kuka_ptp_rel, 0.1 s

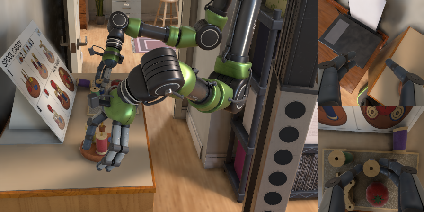R joints -15 11 91 42 -89 79, 563 -8 1033, 31 13 -94, 39 -92 0, 38, tips 0 -28 145, 12 27 146, -12 27 146. L joints 62 5 118 48 -102 81, 387 583 1158, 35 35 -87, 71 -71 0, 67, tips 0 43 145, 12 -42 146, -12 -42 146. Torso joints 827. Base. Camera 173 1203 1629, 12 -87 -47, -99 -16 5

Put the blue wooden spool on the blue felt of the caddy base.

R: GRIP(38.1)
L: GRIP(67.5)
